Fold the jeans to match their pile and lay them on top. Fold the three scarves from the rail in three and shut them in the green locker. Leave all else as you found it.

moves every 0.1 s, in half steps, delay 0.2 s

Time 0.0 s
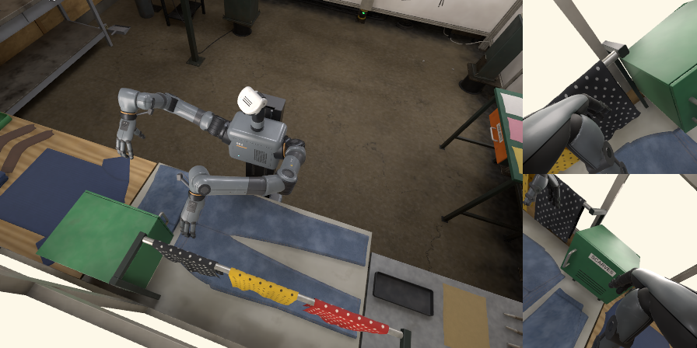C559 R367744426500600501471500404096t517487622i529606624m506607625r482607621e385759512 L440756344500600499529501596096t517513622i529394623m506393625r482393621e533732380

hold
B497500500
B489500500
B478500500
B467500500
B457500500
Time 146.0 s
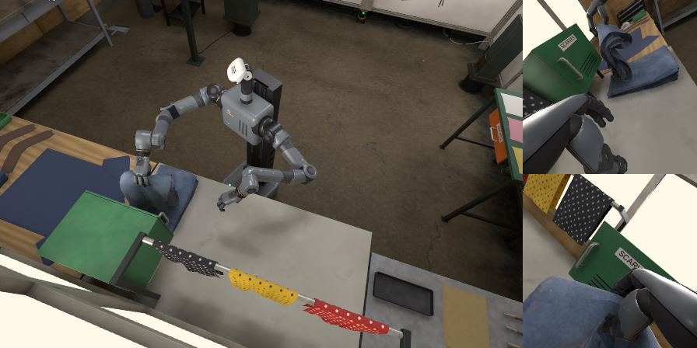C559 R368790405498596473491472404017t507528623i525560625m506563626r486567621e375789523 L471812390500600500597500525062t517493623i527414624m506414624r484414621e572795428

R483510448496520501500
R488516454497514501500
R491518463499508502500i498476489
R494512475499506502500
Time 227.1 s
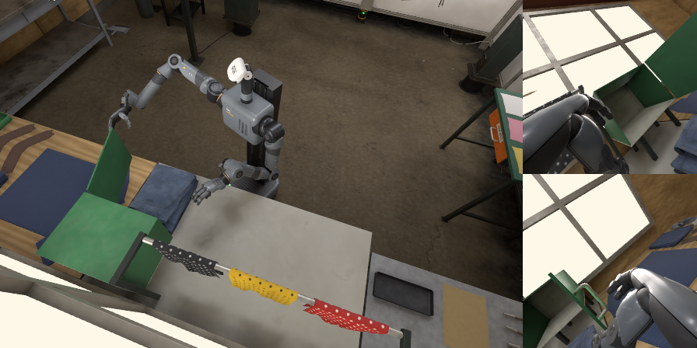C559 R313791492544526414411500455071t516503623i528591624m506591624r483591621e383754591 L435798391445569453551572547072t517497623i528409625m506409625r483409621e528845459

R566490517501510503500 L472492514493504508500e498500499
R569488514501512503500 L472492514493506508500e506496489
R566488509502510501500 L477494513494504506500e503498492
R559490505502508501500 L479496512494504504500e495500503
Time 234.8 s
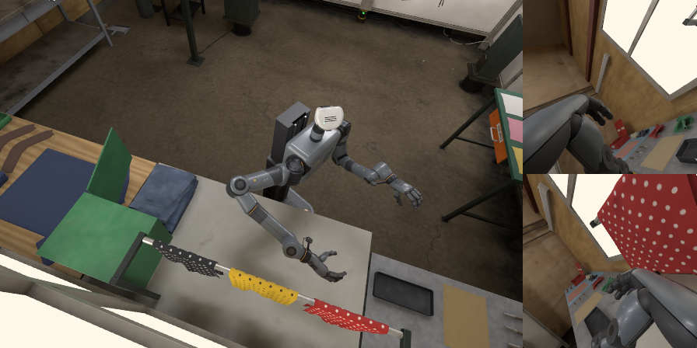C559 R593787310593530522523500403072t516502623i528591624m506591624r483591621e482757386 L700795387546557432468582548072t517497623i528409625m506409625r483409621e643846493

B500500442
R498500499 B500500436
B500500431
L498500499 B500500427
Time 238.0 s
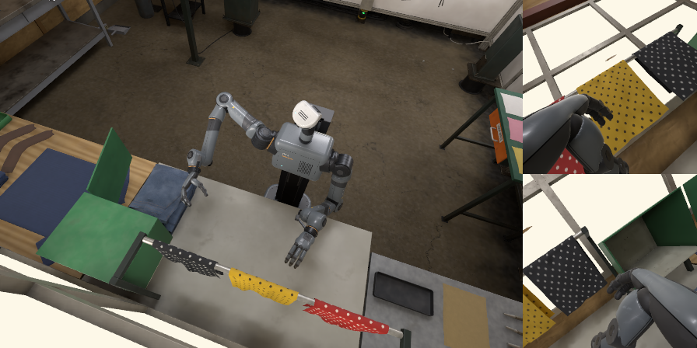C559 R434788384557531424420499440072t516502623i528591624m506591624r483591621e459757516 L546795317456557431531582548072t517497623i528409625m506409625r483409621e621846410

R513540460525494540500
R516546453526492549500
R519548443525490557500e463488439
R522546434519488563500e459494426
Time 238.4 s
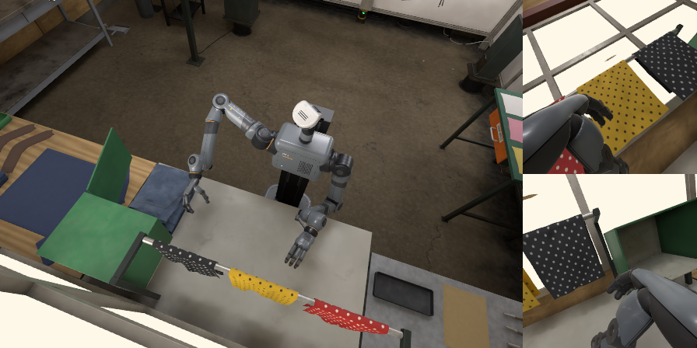C559 R436797377549556433424490436072t516502623i528591624m506591624r483591621e455754509 L546795317456557431531582548072t517497623i528409625m506409625r483409621e621846410

R529538425510486566500
R539528420501486568500
R553514416491484565500e467520415
R569504418481482559500
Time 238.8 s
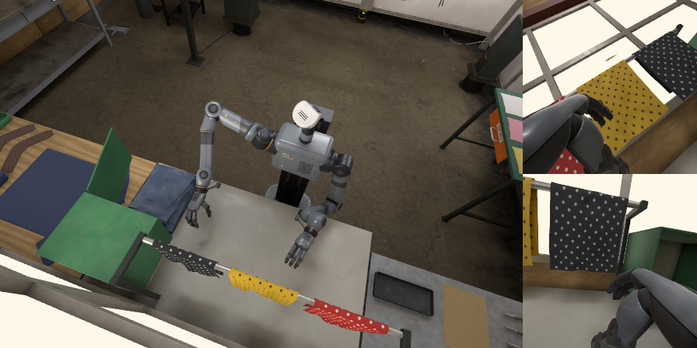C559 R440807362520581445441465427072t516502623i528591624m506591624r483591621e446752494 L546795317456557431531582548072t517497623i528409625m506409625r483409621e621846411

R580496423471482549500
R588480432463482543500e482548427
R589476447462484534500e490554436
R584474462461486523500e495552444
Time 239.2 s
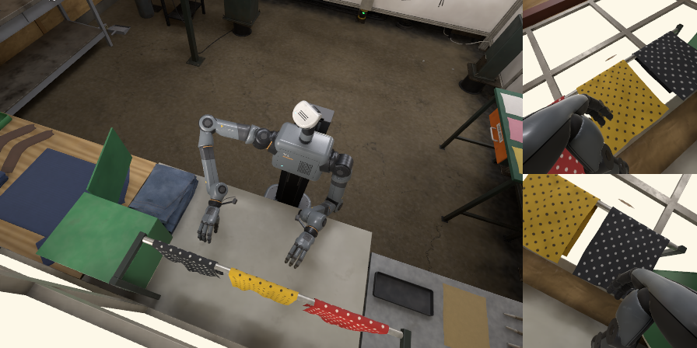C559 R455806344494574433473434430072t516502623i528591624m506591624r483591621e440758475 L546795317456557431531582548072t517497623i528409625m506409625r483409621e621846410

R576472473463488517500e495548456
R562476485469490511500e498540468
R544482494477492507500e501530477
R527488496486496504500
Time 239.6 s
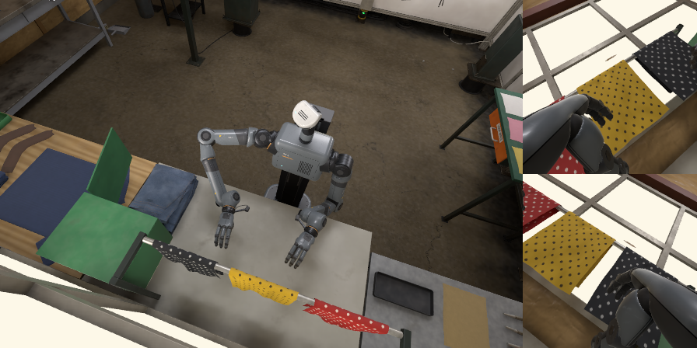C559 R472800335490551414492414450072t516502623i528591624m506591624r483591621e438770463 L546794317456557431531582548072t517497623i528409625m506409625r483409621e621845411

R511494497
hold
hold
hold
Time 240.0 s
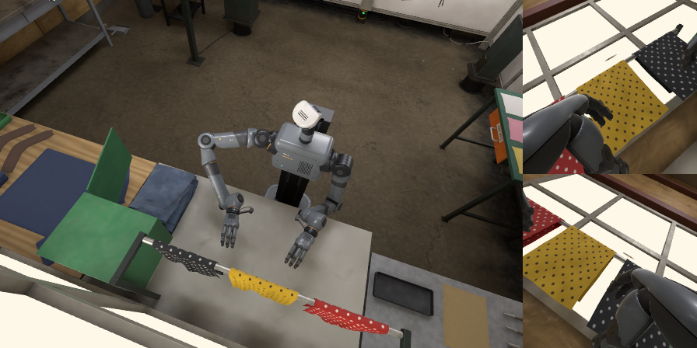C559 R477797334491543410496410458072t516502623i528591624m506591624r483591621e438774459 L546795317456557431531582548072t517497623i528409625m506409625r483409621e621845411

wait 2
Re500520506
Re501548515
R499500502498500499500e502560520 Le499498502
Re506566519
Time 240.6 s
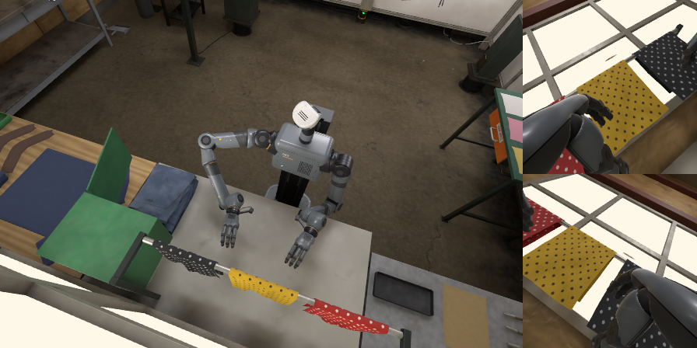C559 R477797334491543410496410457072t516502623i528591624m506591624r483591621e438776460 L546795317456557431531582548072t517497623i528409625m506409625r483409621e621846410

Re510574520
Re515574518
R500500500e522580518
Re530588516
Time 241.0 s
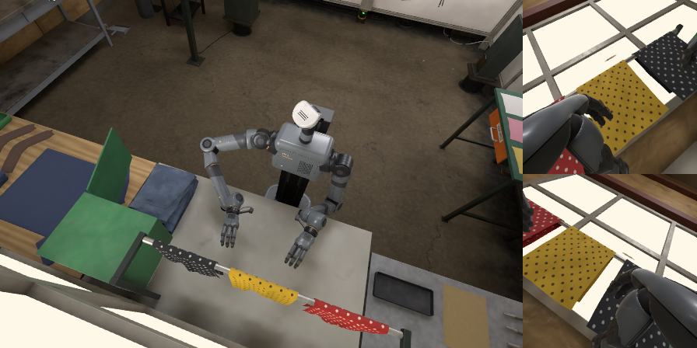C559 R477798334491542410496409458072t516502623i528591624m506591624r483591621e440790464 L546795317456557431531582548072t517497623i528409625m506409625r483409621e621846410

R497498501e540592513
Re547590509
Re553586505
R500500500e559580500
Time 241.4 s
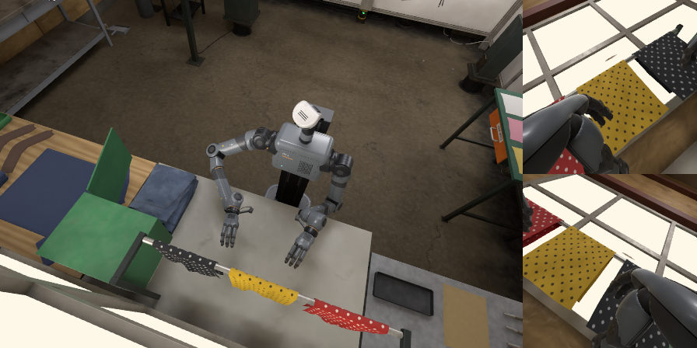C559 R477797334491543410496409458072t516502623i528591624m506591624r483591621e446809468 L546795317456557431531582548072t517497623i528409625m506409625r483409621e621846410

Re562574497
Re563564495
R500500500e561554493
Re558546492
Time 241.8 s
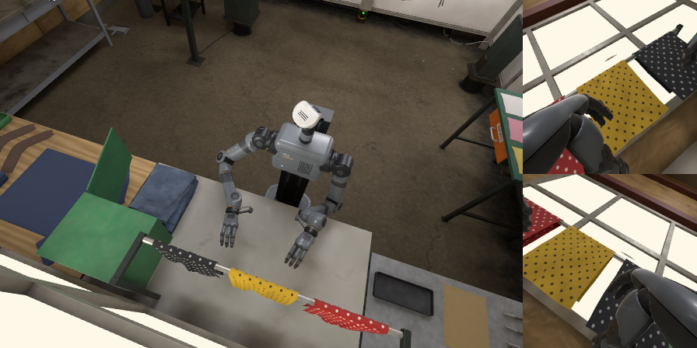C559 R477797334492542410496409458072t516502623i528591624m506591624r483591621e458826469 L546795317456557431531582548072t517497623i528409625m506409625r483409621e621846410

R502500501500502500500e556540491
Re554536488
R500500500e554530488
Re552526490
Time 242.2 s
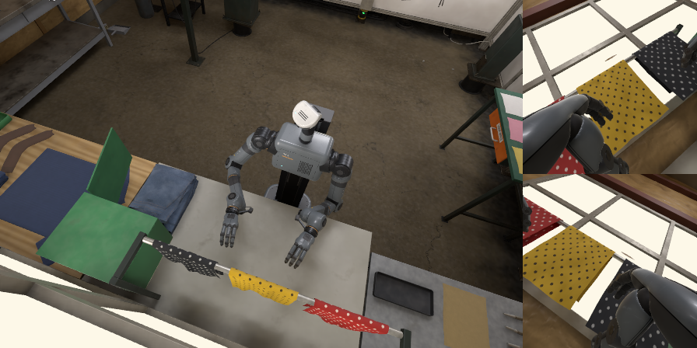C559 R477797334491542410496409458072t516502623i528591624m506591624r483591621e471836467 L546795317456557431531582548072t517497623i528409625m506409625r483409621e621846411

Re551524487
Re539516490
hold
hold
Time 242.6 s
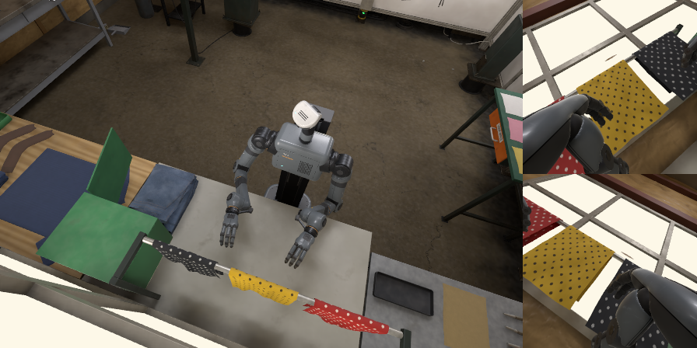C559 R477798334491542410496409458072t516502623i528591624m506591624r483591621e482843465 L546795317456557431531582548072t517497623i528409625m506409625r483409621e621846410

hold
R503500497498498499500 L501502498497502503500
R508502494494494500500 L502504494494504506500
R513504492489490501500 L504508489489506509500
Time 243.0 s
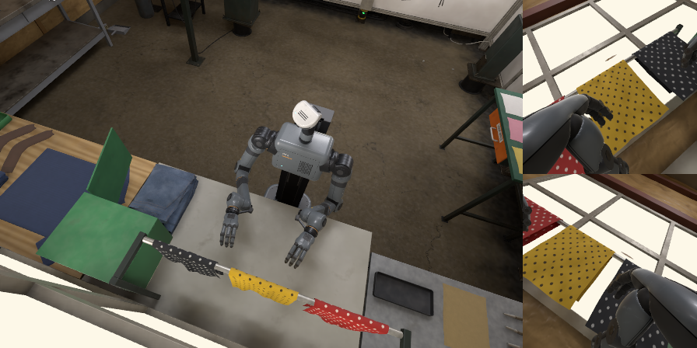C559 R477797334491542410496409458072t516502623i528591624m506591624r483591621e484843464 L546795317456557431531582548072t517497623i528409625m506409625r483409621e621846411

R515504488487488500500 L504510487486508510500
R515506486488486498500 L502510486485510512500
R516504484487486500500 L503510484485510514500
R516504484487486500500 L503510484483508513500
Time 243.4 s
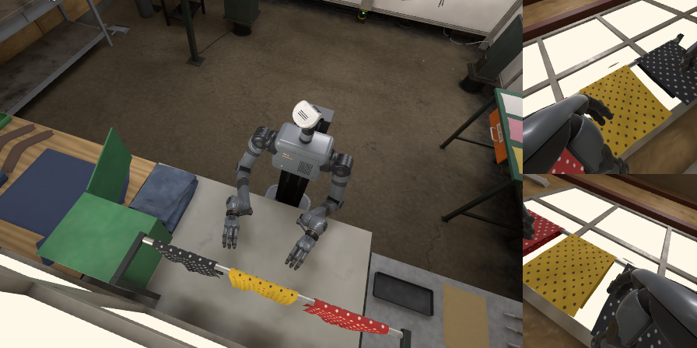C559 R480798332497536407498407464072t516502623i528591624m506591624r483591621e486844464 L547796315450549429528587540072t517497623i528409625m506409625r483409621e623846413

R516506484487486500500 L501510484484508511500
R514506484487486500500 L501508484485508512500
R514506484488488498500 L501508484485510512500
R514506482488488498500 L499510483485508512500
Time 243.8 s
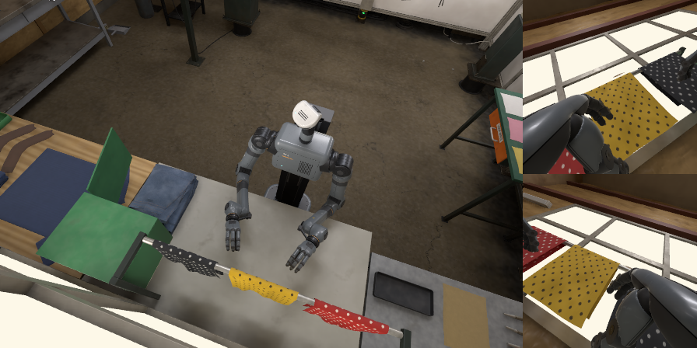C559 R483799329507527404502404473072t516502623i528591624m506591624r483591621e486843461 L547798311441535428522594528072t517497623i528409625m506409625r483409621e626846415

R514506482487490500500 L501510484485506512500
R514506482485496499500 L499508485483500513500
R516506482482502498500 L497508484483496513500
R516506482480506498500 L495508484485494512500
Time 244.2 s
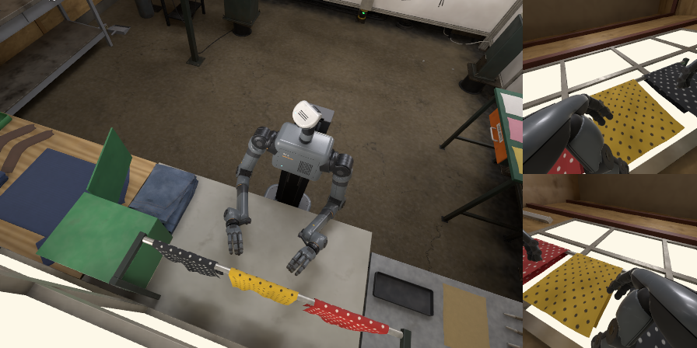C559 R487800324516516403503401484072t516502623i528591624m506591624r483591621e487843457 L547799307433519428513598514072t517497623i528409625m506409625r483409621e626846414

R515508480482508498500 L496508482485494512500
R515508480482506498500 L497510482483492513500
R514506477482506498500 L496510482483492513500
R512506477482506498500 L493508483485494512500
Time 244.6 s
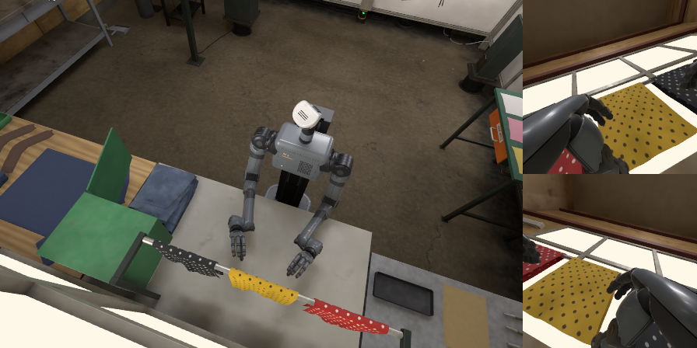C559 R490801320512501401501400499072t516502623i528591624m506591624r483591621e498845451 L546800303435503424503600502072t517497623i528409625m506409625r483409621e617847414

R514508477482506498500e523490468 L496508482485494512500
R516508478482506498500e513488468 L496508482485494514500
R514506477482506498500e504486468 L494508481485494512500
R511506478484506497500e500486468 L494508481486494510500e484490472
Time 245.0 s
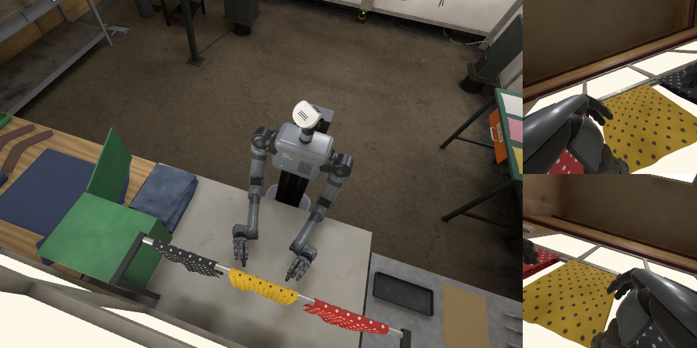C559 R493802315508486401500401514072t516502623i528591624m506591624r483591621e506843443 L545802299440488421493599490072t517497623i528409625m506409625r483409621e609846412

R508506482488504498500e499486472 L495506484489494509500e494490473
R507504485490504499500e497488478 L497504489491496508500e497492478
R505502491494502500500 L498502493494498504500e499494485
L499500497497498501500
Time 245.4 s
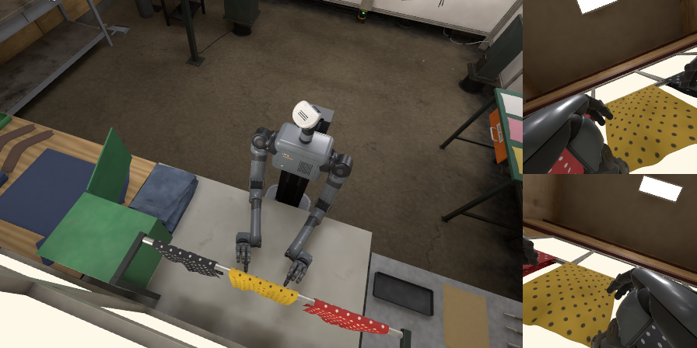C559 R495803310504475403499403525072t516502623i528591624m506591624r483591621e506840436 L544803295445475421486597479072t517497623i528409625m506409625r483409621e605844406

R501500498500500500500
R500500500
hold
hold
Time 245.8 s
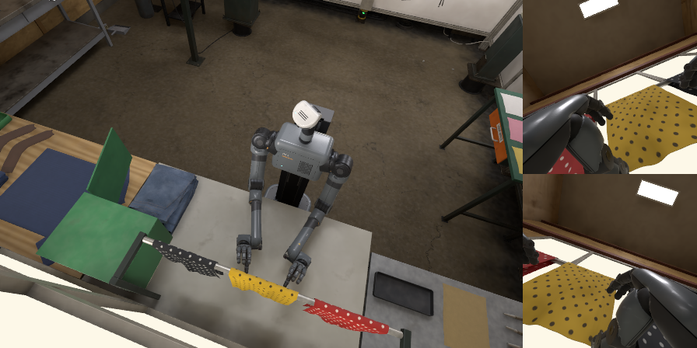C559 R496803309503473404499404527072t516502623i528591624m506591624r483591621e505839434 L544803294446473421485596477072t517497623i528409625m506409625r483409621e605843404

hold
hold
L497500501
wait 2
L500498500
hold
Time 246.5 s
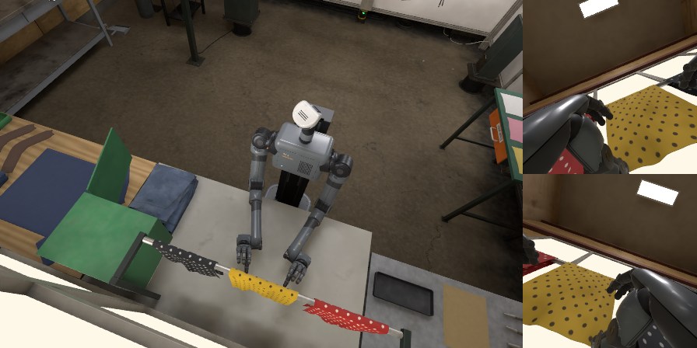C559 R495803309503473404499404527072t516502623i528591624m506591624r483591621e506839434 L544803295446473421485596477072t517497623i528409625m506409625r483409621e605843405

R499500497t500501500i500499500m500499500r500499500 L499500497t500499500i500501500m500501500r500501500
R496500492498502499500e490494491 L497500491499500502500e504496487
R495500484e485488482 L496500482497498501500e508492475
R494500475497504501500e486482472 L494504475497498501500e506486468
R492500472496504501500 L492502472497498501500e504484463
R492500472496504501500 L493502470497498501500e504482463
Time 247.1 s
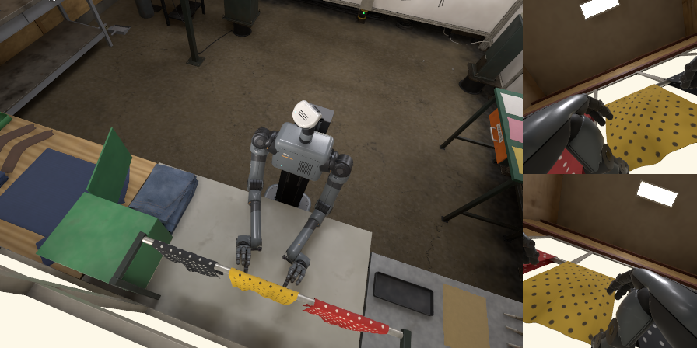C559 R495803308502472404499404528071t517503623i528591624m506591624r483591621e504837432 L543803293446472421484596476071t517497623i528410624m506409625r484410621e605842401

R492500472 L492502472497498501500e502480461
R492500472498504499500 L492502472497496501500e497478463
R493500470496504499500 L492500472497496501500
R495500471e492462460 L493500470497498501500
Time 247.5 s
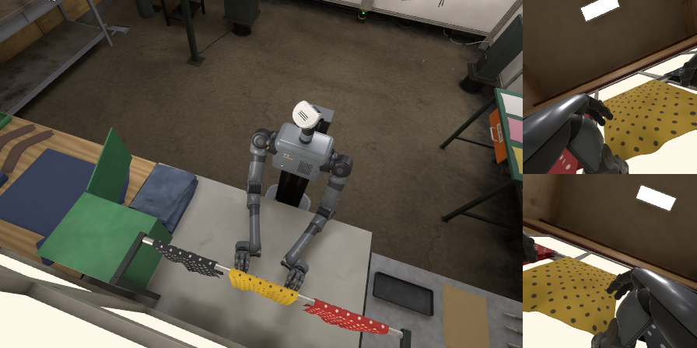C559 R493803301500469405501405531071t517503623i528590624m506590624r483591621e502832425 L541803286448469421483595474070t517497623i528410624m506410625r484410621e606838393

R494502473498502499500e492460461 L492502472497498501500
R493502477497504501500e500460462 L492502479
R496500482497504501500e504466468 L493500483
R498498487e504472476 L496500486499498502500
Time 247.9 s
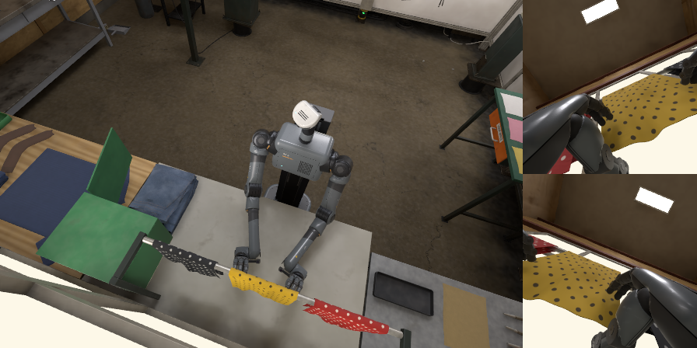C559 R491803295497467406501406533071t517503623i528590624m506590624r483591621e502824416 L540803280450466420482594471070t517497623i528410624m506410625r484410621e602832386

R498498493 L498500493
hold
hold
R500500500
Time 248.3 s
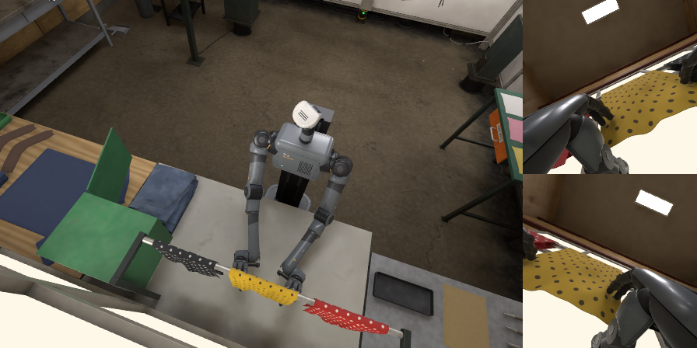C559 R490803292496465406502406535071t517503623i528590624m506590624r483591621e502817410 L539804277451465420482594471070t517497623i528410624m506410625r484410621e599829383

hold
hold
hold
hold
Rt500505500i499495500m500496500r500496500 Lt500495500i500505500m500504500r500504500
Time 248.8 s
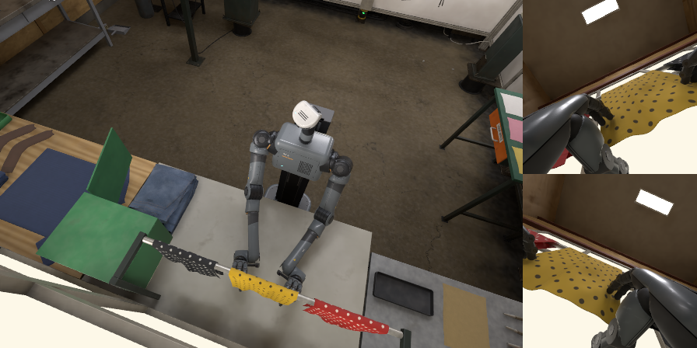C559 R490803292496466406502406534071t517503623i528590624m506590624r483591621e502817410 L539804277451466420482594471070t517497623i528410624m506410625r484410621e599829383

Rt500506500i499494500m500495500r500495500 Lt500494500i499506500m500505500r500505500
Rt500506500i499494500m500495500r500495500 Li499506500m500505500
Rt500506500i499494500m500495500r500495500 Lt500495500i499506500m500505500r500505500
Rt500505500i499494500m500495500r500495500 Lt500495500i499505500m500505500r500505500
Rt500505500i499494500m500495500r500495500 Li499505500m500505500r500505500
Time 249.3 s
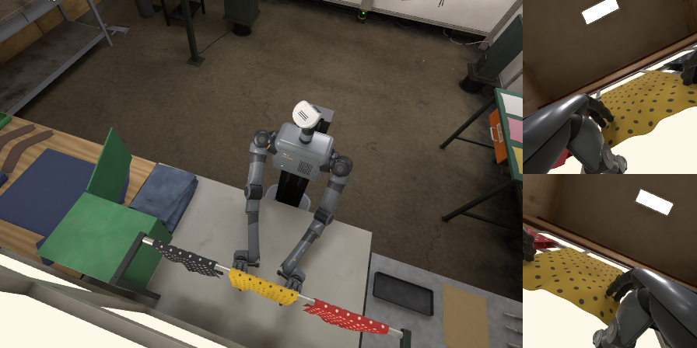C559 R490803292496466406502406534060t517509623i527584624m506586624r484586621e502817410 L539804277451466420482594471060t517491623i527416625m506414625r484414621e599829383

Rt500504500i500495500m500495500r500495500 Lt500496500i500505500m500505500r500505500
Rt500504500i500495500m500495500r500495500 Lt500496500i500505500m500505500r500505500
Rt500504500i500495500m500495500r500495500 Lt500496500i500505500m500505500r500505500
Rt500504500i500495500m500495500r500495500 Lt500496500i500505500m500505500r500505500
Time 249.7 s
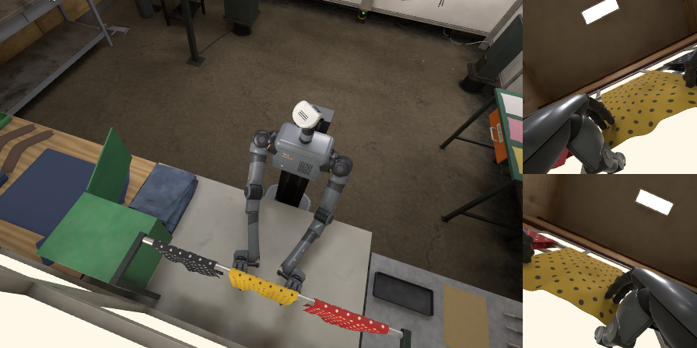C559 R490803292496466406502406534048t517514623i526577624m506580625r484580621e502817410 L539804277451466420482594471049t517486623i526422625m506420625r484420621e599829383

Ri500496500m500495500r500495500 Lt500496500i500505500m500505500r500505500
Rt500504500i500496500m500495500r500495500 Lt500496500i500504500m500505500r500505500
Ri500496500m500495500r500495500 Lt500496500i500504500m500505500r500505500
Rt500504500i500496500m500495500r500495500 Lt500496500i500504500m500505500r500505500
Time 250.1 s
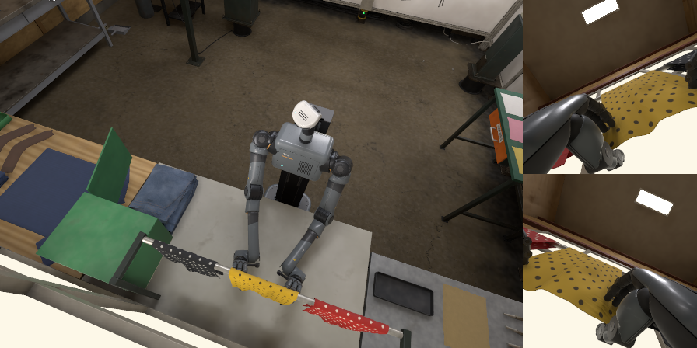C559 R490803292496466406502406534038t517518623i526572624m506573624r485574621e502817410 L539804277451466420482594471038t517482623i526428625m506427625r485426621e599829383

Rt500504500i500496500m500495500r500495500 Lt500496500i500504500m500505500r500505500
Rt500504500i500496500m500495500r500495500 Lt499496500i500504500m500505500r500505500
Rt500504500i500496500m500495500r500495500 Lt499496500i500504500m500505500r500505500
Rt500504500i500496500m500495500r500495500 Lt500496500i500504500m500506500r500505500
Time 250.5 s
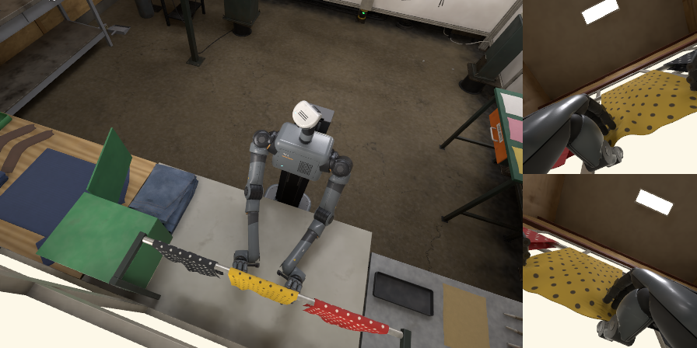C559 R490803292496466406502406534030t517522623i525568624m506568625r486568621e502817410 L539804277451466420482594471029t517478623i525432625m506432625r486432621e599829383

Rt500504500i500496500m500495500r500495500 Lt500496500i500505500m500506500r500505500
Rt500504500i500495500m500495500r500495500 Lt500496500i500505500m500506500r500505500
Rt500504500i500495500m500495500r500495500 Lt500495500i500505500m500506500r500505500
Rt500504500i500495500m500495500r500495500 Lt500495500i500505500m500506500r500506500
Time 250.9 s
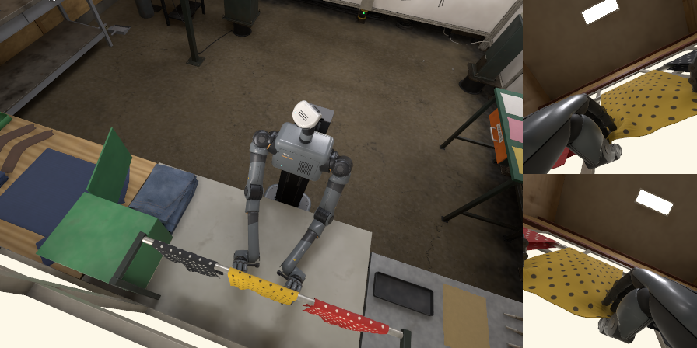C559 R490803292496466406502406534019t517527623i525563625m506561625r486562621e502817410 L539804277451466420482594471018t517473624i525438625m506439625r486438621e599829383

Rt500504500i500495500m500495500r500495500 Lt500495500i500505500m500506500r501506500
Rt500504500i500495500m500495500r500495500 Lt500495500i500505500m500506500r501506500
Rt500504500i499495500m500495500r500495500 Lt500495500i499505500m500506499r501506500
Rt500504500i499494500m500495500r500495500 Lt500495500i499506500m500506499r501506500
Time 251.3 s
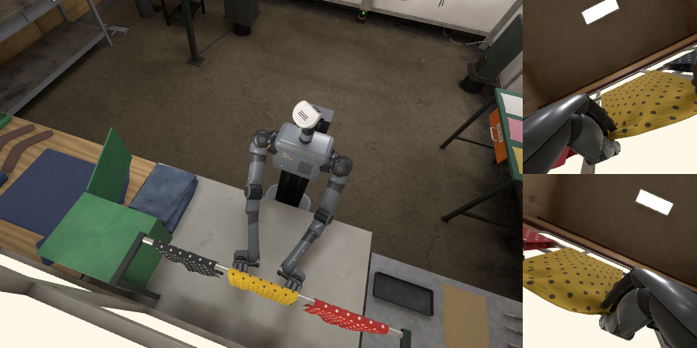C559 R490803292496466406502406534008t517532623i524557625m506555625r487556621e502817410 L539804277451466420482594471006t517468624i524444625m506446625r487445621e599829383

Rt500505500i499494500m500494500r500495500 Lt500494500i499506500
Rt500505500i499494499r500495500 Lt500493500i499506499
Rt500506500 Lt501494498m500502499
Rt500505499 Lt502478492i499513495m500508496
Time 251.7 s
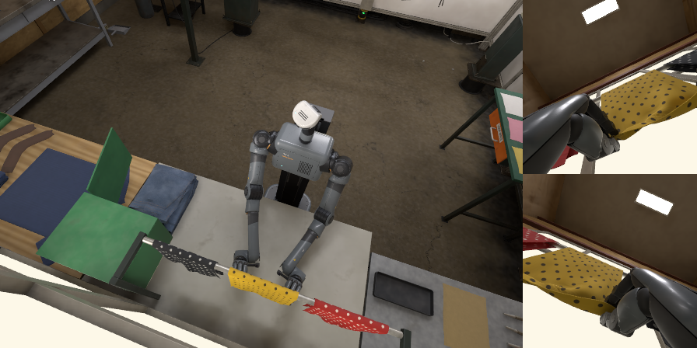C559 R490803292496466406502406534000t517534624i524552625m506550626r487550621e502817410 L539804277451466420482594471000t516466625i524448625m506451625r487452621e599829383

Rt502522492i499487495m500492496 Lt505464483i498523490m500512494
Rt504536483i498479490m500488493 Lt507457476i498526486m500514492
R501500503t506543476i498475486m500486491
L501500503
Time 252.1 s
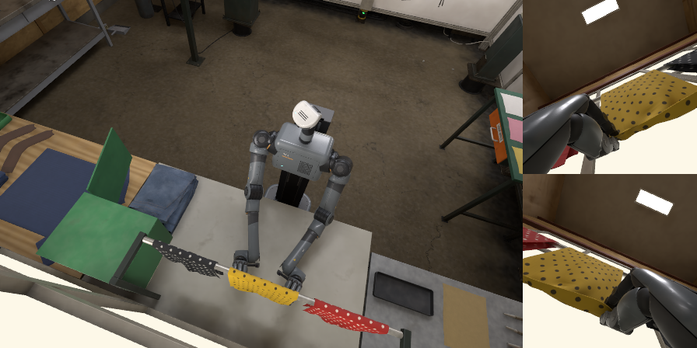C559 R490803292496466406502406534000t517535624i524549625m506549626r487547621e502817410 L539804277451466420482594471000t516463624i524451625m506451625r487452621e599829383

Rt506541477i498476487 Lt506460477
R499500502 L501500503i498525487
R501500503
R501500504 L501500503
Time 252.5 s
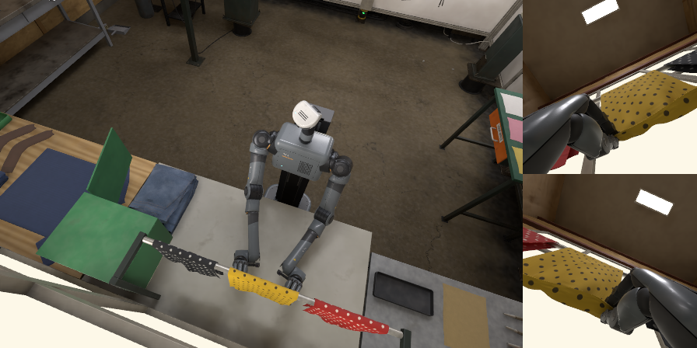C559 R490803292496466406502406534000t517537624i524549625m506549625r487547621e502818411 L539804277451466420482594471000t517462624i524450625m506451625r487452621e600830383

hold
R499498502 L501500503
hold
R501500503 L501500503
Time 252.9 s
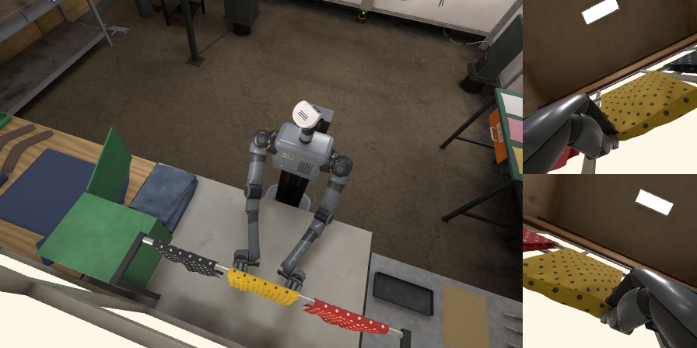C559 R490803293496466406502406534000t517537624i524549625m506549625r487547621e502819412 L539804277451466420482594471000t516462624i524450625m506451625r487452621e600830384

hold
hold
R499500502 L499498502
R501500504 L501498503
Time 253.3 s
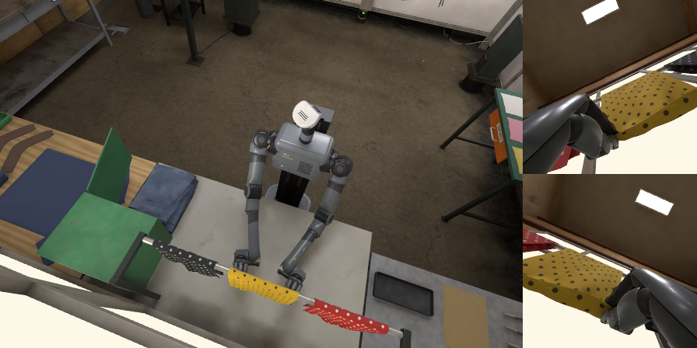C559 R490803293496466406502406534000t517537624i524549625m506549625r487547621e502820412 L539804278451466420482594471000t516462624i524450625m506451625r487452621e600831384

L501500504
hold
L501500503
R501500503
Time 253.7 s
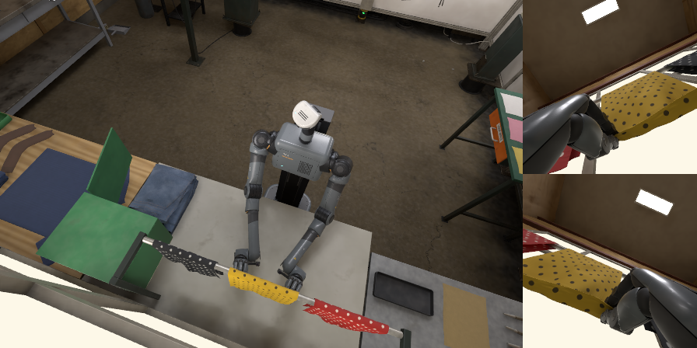C559 R490803294496466406502406534000t517537624i524549625m506549625r487547621e502821413 L539804278451466420482594471000t516462624i524450625m506451625r487452621e601831385

hold
R499500502
hold
hold
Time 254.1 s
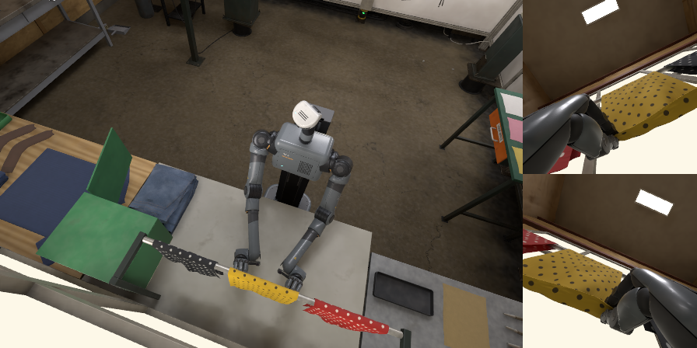C559 R491803294496466406502406534000t517537624i524549625m506549625r487547621e502821414 L540804279451466420482594471000t516462624i524450625m506451625r487452621e601831385

hold
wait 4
R504488512503498499500 L504486514503504499500
R508472528506494500500 L510472528506508496500e544528527
R508454545511490499500 L517454544509510492500e564534536
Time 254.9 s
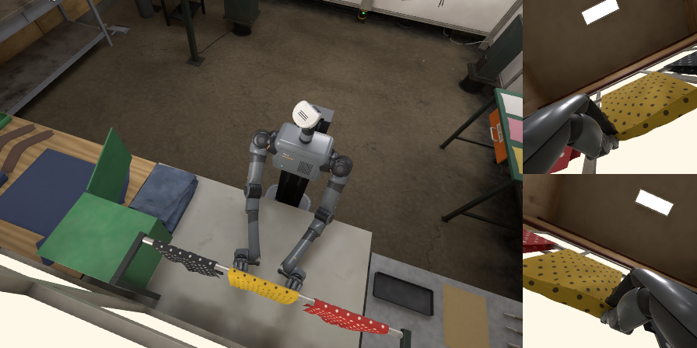C559 R491803294496466406502406534000t517537624i524549625m506549625r487547621e502821414 L540804279451466420482594471000t516462624i524450625m506451625r487452621e601831385

R512440552513488500500 L517440552511514491500
R511434550513486500500 L517434550511516491500
R509432543513488500500 L514432540509514492500
R506430534510492501500 L511430531508508494500
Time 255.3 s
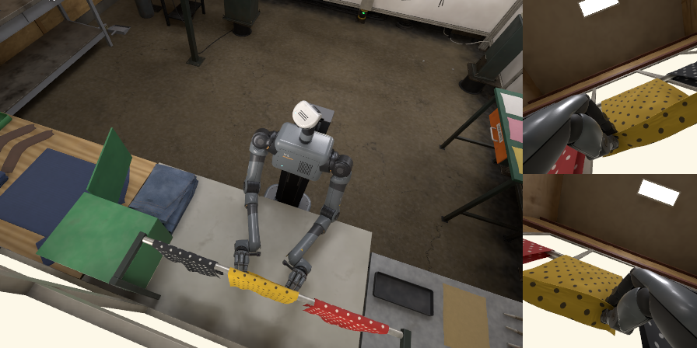C559 R493795302502473404499404527000t517537624i524549625m506549625r487547621e499834428 L542795287444474422485597479000t516462624i524450625m506451625r487452621e612838392

R506426527506494500500 L511426525506504496500
R505424525504496499500 L509424524503504497500
R505422523506496502500 L508422521503504497500
R506420521506496502500 L507420517503504497500
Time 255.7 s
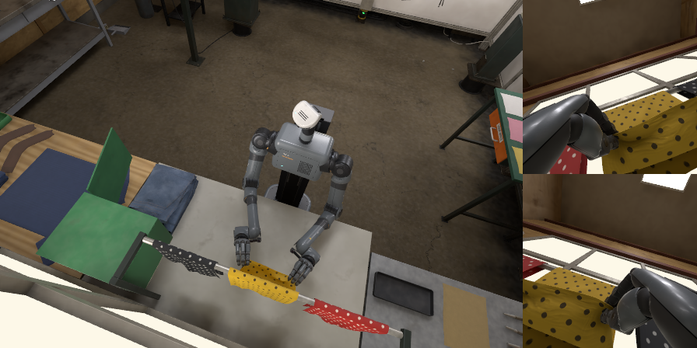C559 R495780310509482402498402518000t517537624i524549625m506549625r487547621e497838435 L544780295437482424489598486000t516462624i524450625m506451625r487452621e617840397

R503418518504496499500 L505418516503504497500
R503418516504496499500 L507418517505504497500
R503416516506496502500 L507418517506504496500
R503418516506498502500 L506418515504504495500
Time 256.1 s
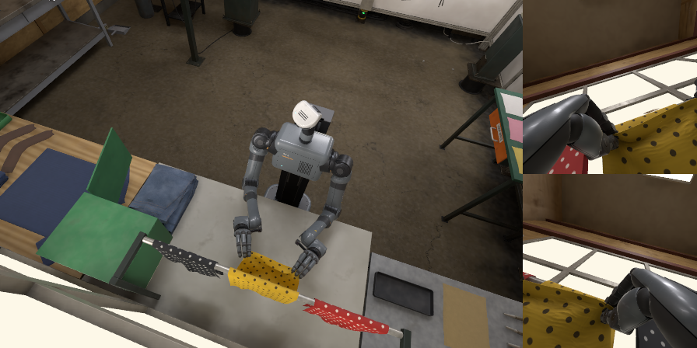C559 R497762314512486402498401514000t517537624i524549625m506549625r487547621e497837433 L546762299434486426491599489000t516462624i524450625m506451625r487452621e614840395

R503418516506498500500 L504418514503502497500
R502420513503500499500 L504418512
R502420513498504499500 L504420514499496502500
R504420514 L504420514497494503500
